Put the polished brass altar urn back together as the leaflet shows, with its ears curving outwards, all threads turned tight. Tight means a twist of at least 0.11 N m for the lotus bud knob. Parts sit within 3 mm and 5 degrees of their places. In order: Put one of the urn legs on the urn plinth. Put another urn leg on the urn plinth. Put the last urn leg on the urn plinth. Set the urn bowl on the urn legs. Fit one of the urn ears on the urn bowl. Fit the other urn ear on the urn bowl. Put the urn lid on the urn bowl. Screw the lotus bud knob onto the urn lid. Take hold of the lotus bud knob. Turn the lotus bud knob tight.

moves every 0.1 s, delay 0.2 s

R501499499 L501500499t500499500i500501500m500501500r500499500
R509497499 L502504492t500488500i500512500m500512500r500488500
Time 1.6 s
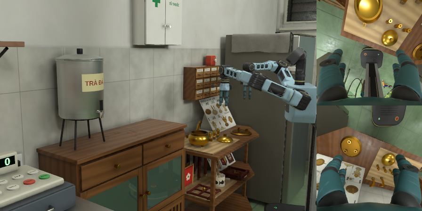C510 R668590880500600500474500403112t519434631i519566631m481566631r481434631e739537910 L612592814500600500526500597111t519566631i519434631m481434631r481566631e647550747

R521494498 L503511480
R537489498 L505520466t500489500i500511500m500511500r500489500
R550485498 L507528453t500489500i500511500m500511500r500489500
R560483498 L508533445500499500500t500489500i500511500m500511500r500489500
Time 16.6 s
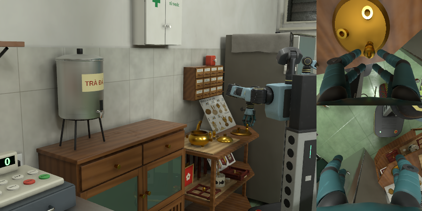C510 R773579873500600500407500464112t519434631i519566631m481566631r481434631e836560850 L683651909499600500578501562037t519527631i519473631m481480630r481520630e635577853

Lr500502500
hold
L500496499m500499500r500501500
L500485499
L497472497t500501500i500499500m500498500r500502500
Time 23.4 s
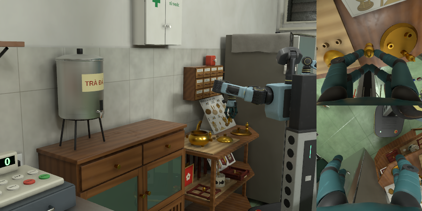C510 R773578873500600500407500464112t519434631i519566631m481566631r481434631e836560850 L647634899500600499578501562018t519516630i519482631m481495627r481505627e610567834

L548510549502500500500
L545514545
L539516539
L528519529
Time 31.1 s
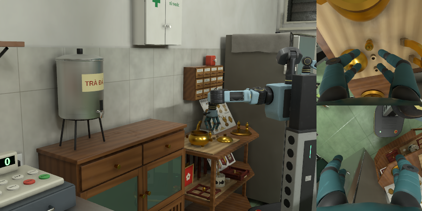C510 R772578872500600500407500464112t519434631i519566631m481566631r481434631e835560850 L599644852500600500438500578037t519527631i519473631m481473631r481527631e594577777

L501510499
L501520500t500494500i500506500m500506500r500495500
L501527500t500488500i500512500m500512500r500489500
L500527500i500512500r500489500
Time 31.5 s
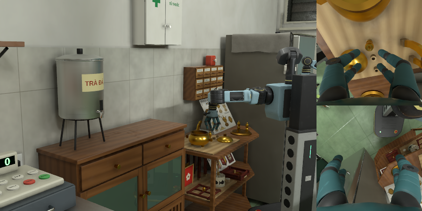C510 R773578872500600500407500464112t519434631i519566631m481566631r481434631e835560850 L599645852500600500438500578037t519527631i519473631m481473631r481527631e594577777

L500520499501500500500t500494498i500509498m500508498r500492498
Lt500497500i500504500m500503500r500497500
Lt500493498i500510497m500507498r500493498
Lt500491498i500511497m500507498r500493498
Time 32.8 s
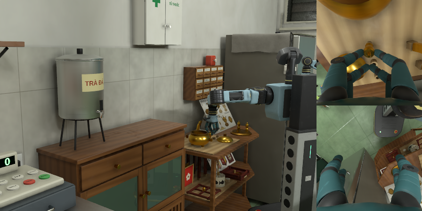C510 R772579872500600500407500464112t519434631i519566631m481566631r481434631e835560850 L599652852500600500438500578019t519517631i519482631m481494627r481507627e593578778

L523450519500493500500t500484494i500524489m500510495r500490495e498487519
L534456529500490500500i500525489e497482532
L542465538500487500500e498477547
L547474543499485500500i500524490m500509495r500491496e500478554
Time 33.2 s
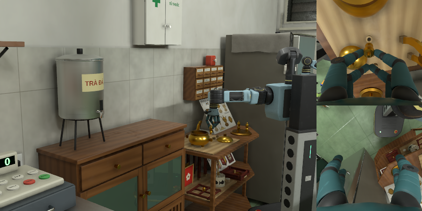C510 R772578872500600500407500464112t519434631i519566631m481566631r481434631e836561850 L603638855500600501434499575018t519516631i519482631m481495627r481506627e593574781

L549483545500483500500t500485494e505480561
L551490547500482500500e509483562
L551497548501481499500i500523490m500508496r500492496e514485563
L551502549501481499500t500486494m500507496e519490564
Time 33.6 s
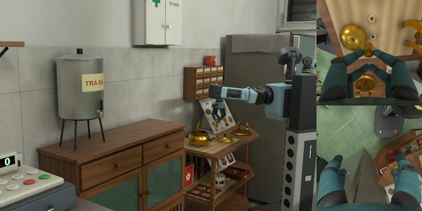C510 R773578872500600500407500464112t519434631i519566631m481566631r481434631e835560850 L617630869499600500423500564018t519516631i519482631m481495627r481506627e594568799

L551505549501481499500t500486495i500522491e524493564
L551507549501481500500r500493497
L550508550501481500500
L550510549501481500500
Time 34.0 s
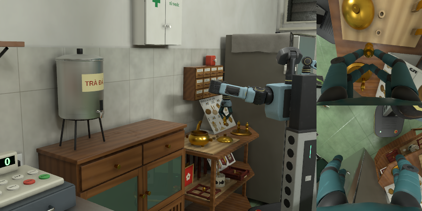C510 R773578872500600500407500464112t519434631i519566631m481566631r481434631e835560850 L633631884500600499411500547018t519516631i519482631m481494627r481506627e601565819

L550512549501481499500
L549514548501482499500
L545517544501484500500
L539520538502486500500
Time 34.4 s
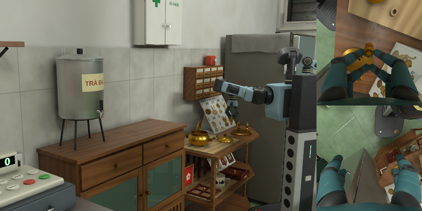C510 R773578872500600500407500464112t519434631i519566631m481566631r481434631e836561850 L648634900500600499404500527018t519516631i519482631m481494627r481506627e613566837

L528524527502490500500
L517525517
L507519508501497500500
hold
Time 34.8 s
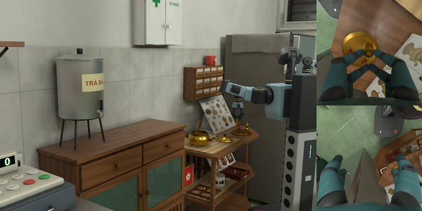C510 R773579873500600500407500464112t519434631i519566631m481566631r481434631e836561850 L660640912499600499401500513018t519516631i519482631m481494627r481506627e624571847

hold
hold
hold
hold
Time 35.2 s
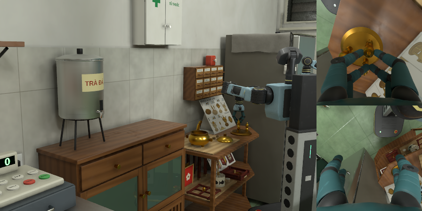C510 R773579872500600500407500464112t519434631i519566631m481566631r481434631e836561850 L662644913499600499401499512018t519516631i519482631m481494627r481506627e626572848

hold
hold
L499499498
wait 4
L499501499501500499500
L498503499501500498500
L498505499
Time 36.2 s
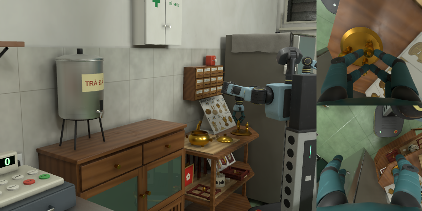C510 R773579873500600500407500464112t519434631i519566631m481566631r481434631e836561850 L661644913499600500401500512018t519516631i519482631m481494627r481506627e625572848

L499506499
L500507499
L500507499
L500507499
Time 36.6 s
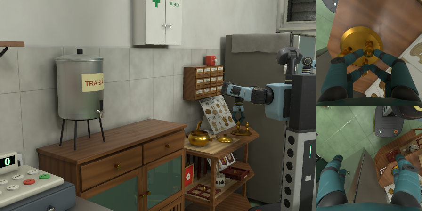C510 R773578873500600500407500464112t519434631i519566631m481566631r481434631e836561850 L661646913501600500401501511018t519516631i519482631m481494627r481506627e625574848

L500507499
L500507499
L499507499
L499507498
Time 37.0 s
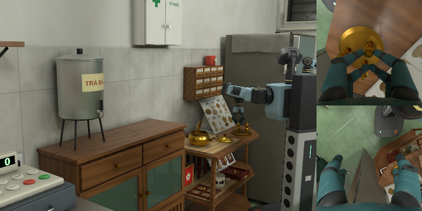C510 R773579873500600500407500464112t519434631i519566631m481566631r481434631e836561850 L661649913501600500401501512018t519516631i519482631m481494627r481506627e625575848

L499505498
hold
hold
Lt500489496i500519492m500506497r500494497
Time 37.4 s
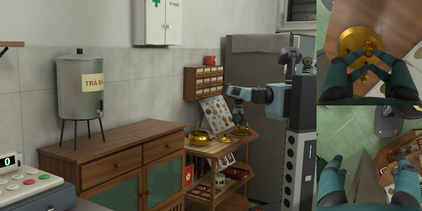C510 R773579873500600500407500464112t519434631i519566631m481566631r481434631e836561850 L661651913501600500401501512018t519516631i519482631m481494627r481506627e625576848

Lt500495499i500508498m500502499r500498499
Lt500501500i500499500m500499500r500501500
Lt500503500i500497500m500497500r500503500
L500501499t500505500i500496500m500496500r500505500
Lt500509500i500491500m500487502r500513502
Lt500507500i500493500m500485503r500514503
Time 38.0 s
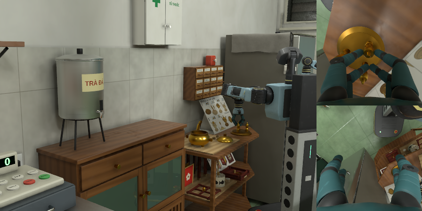C510 R773579873500600500407500464112t519434631i519566631m481566631r481434631e836561850 L661651913501600500401501512025t519520631i519479631m481492627r481509627e625576848

Lt500504500i500497500m500487503r500513503
Lm500491502
Lr500505501
hold
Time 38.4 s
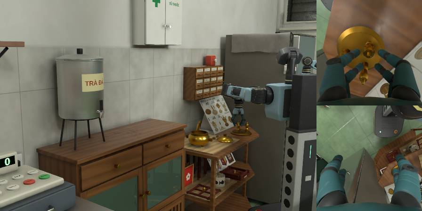C510 R773579873500600500407500464112t519434631i519566631m481566631r481434631e836561850 L661651913501600500401501512037t519526631i519473632m481477630r481523630e625576848

hold
L499499499m500499500
L499489499
L498475498t500503499i500498499m500496500r500504500
L492463490t500515499i500486499m500484500r500516500
L483456480t500526500i500474500m500473500r500527500
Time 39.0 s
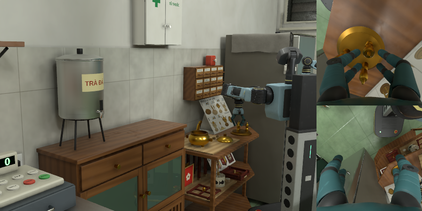C510 R773579873500600500407500464112t519434631i519566631m481566631r481434631e836561850 L661650913501600500401501512037t519526631i519473632m481475631r481525631e625575848

L473456468t500534500i500465500m500464500r500535500
L464459460t500524501i500472500m500472500r500528500e462475463
L458465454t500515499e460477455
L455471451e462483452
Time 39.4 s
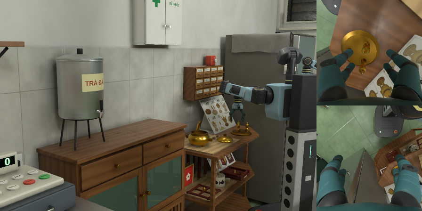C510 R773579873500600500407500464112t519434631i519566631m481566631r481434631e836561850 L656637908501600501401501512095t519557632i519446632m481445632r481554632e616567840

L453477449
L452481448
L451484448
L450488447
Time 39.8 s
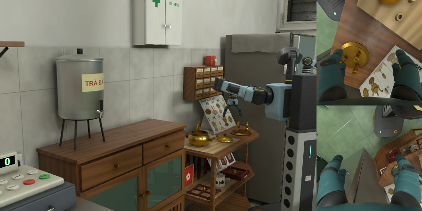C510 R773579872500600500407500464112t519434631i519566631m481566631r481434631e836561850 L642628893501600502401501512111t519566631i519434631m481434631r481566631e603563823

L449490448
L449493447
L448495448498500501500
L448497448
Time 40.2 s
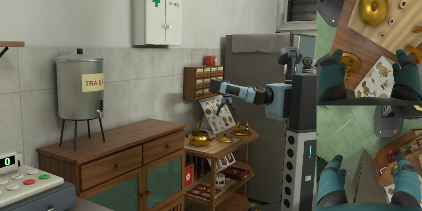C510 R773578872500600500407500464112t519434631i519566631m481566631r481434631e836561850 L626624877501600502401501512111t519566631i519434631m481434631r481566631e595565803

L449498448
L449500447
L449503447
L449505447
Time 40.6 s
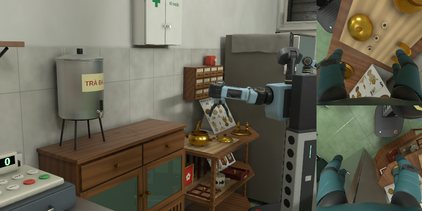C510 R772578872500600500407500464112t519434631i519566631m481566631r481434631e835561850 L610623861501600501401501512111t519566631i519434631m481434631r481566631e593571784

L450508447
L450512447
L451516447e517522459
L452519448
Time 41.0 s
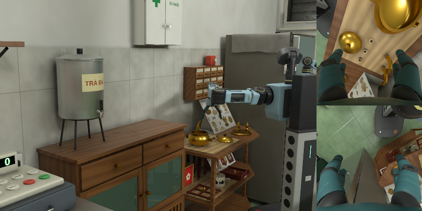C510 R772578872500600500407500464112t519434631i519566631m481566631r481434631e835561850 L594624846501600501401501512111t519566631i519434631m481434631r481566631e596578767

L456522452
L461524457
L470526466
L480526477
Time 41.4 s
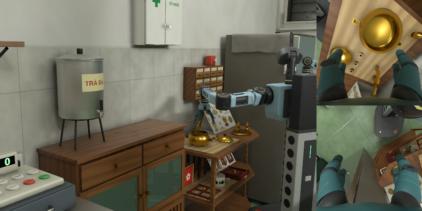C510 R772578872500600500407500464112t519434631i519566631m481566631r481434631e835561850 L579630830501600501401501512111t519566631i519434631m481434631r481566631e601583756

L489520486
hold
hold
L500501499
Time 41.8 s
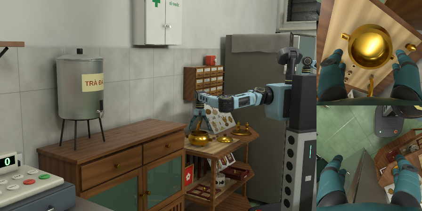C510 R772578872500600500407500464112t519434631i519566631m481566631r481434631e835561850 L572638823501600500401501512111t519566631i519434631m481434631r481566631e603584753

L500500500500500501500
hold
hold
hold
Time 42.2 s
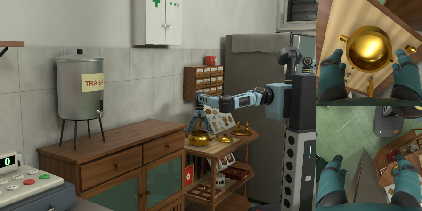C510 R772578872500600500407500464112t519434631i519566631m481566631r481434631e835561850 L572638823500600500401500512111t519566631i519434631m481434631r481566631e603584753

hold
hold
L502499500
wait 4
Lt500503499i500496498m500496498r500503498
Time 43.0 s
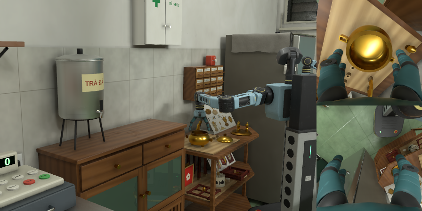C510 R772578872500600500407500464112t519434631i519566631m481566631r481434631e835561850 L572638823500600500401500512111t519566631i519434631m481434631r481566631e603584753

Lt500512494i500487494m500488494r500512494
Lt500522487i500478487m500478487r500522487
Lt500524484i500476484m500476484r500525484
Lt500517487i500482486m500481486r500519486
Lr500510491
hold
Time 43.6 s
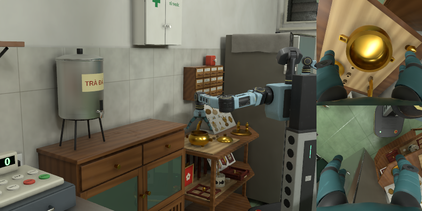C510 R772578872500600500407500464112t519434631i519566631m481566631r481434631e835561850 L572638823500600500401500512111t519589617i519413619m481413619r481588619e603584753

hold
L500508500t500498502i500504503m500504503r500497503
L500517500500499500500t500487509i500513509m500513509r500487509e500503501
L500522500t500487508i500513508m500513508
